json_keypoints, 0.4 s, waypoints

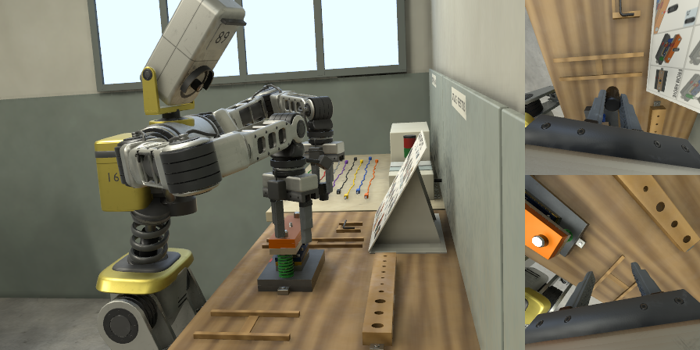R 340 -190 156, 0 0 -100, 80 -60 0, 65. L 348 257 161, 0 0 -100, 95 -30 0, 24. Base. Camera 564 -1435 485, -21 96 -16, 98 21 -7
{"right": {"points": [339.9, -190.2, 275.9, 306.0, -164.6, 155.9, 374.1, -215.4, 155.9]}, "left": {"points": [348.3, 256.8, 281.1, 369.3, 250.7, 161.1, 327.1, 263.8, 161.1]}, "base": [0.0, 0.0, 0.000]}

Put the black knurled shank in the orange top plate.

{"right": {"points": [339.8, -190.4, 276.0, 305.9, -164.7, 156.0, 374.0, -215.5, 156.0]}, "left": {"points": [312.6, 95.9, 297.5, 321.7, 90.6, 177.5, 303.2, 99.9, 177.5]}, "base": [-0.1, 0.0, 0.000]}
